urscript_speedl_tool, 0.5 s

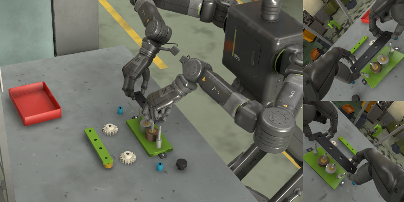R 5 968 1447, 3 100 -7, -74 -2 -67, 27, tips 16 25 124, 23 70 125, 6 65 124, -10 41 58, -21 41 53. L 71 968 1309, -3 100 6, 99 2 14, 27, tips 17 -24 124, 24 -69 126, 6 -63 125, -10 -40 58, -21 -40 53. Base. Camera 1106, 3 57 82, 100 -6 0

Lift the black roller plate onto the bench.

speedl(in_tool([-0.056, 0.165, 0.089, 0.01, 0.00, -0.01]), a=5) # right
rq_move(223) # right
set_thumb([-0.004, 0.000, 0.000]) # right
set_index([0.000, 0.000, 0.000]) # right
set_middle([0.000, 0.000, 0.000]) # right
set_ring([-0.002, 0.001, -0.001]) # right
set_little([-0.001, 0.002, -0.004]) # right
speedl(in_tool([-0.060, -0.163, 0.089, -0.01, 0.00, -0.01]), a=5) # left
rq_move(221) # left
set_thumb([-0.003, 0.002, -0.001]) # left
set_index([-0.001, 0.001, 0.002]) # left
set_middle([0.000, 0.000, 0.000]) # left
set_ring([0.000, -0.002, -0.002]) # left
set_little([-0.001, -0.002, -0.002]) # left
set_base([0.000, 0.000, 0.000])
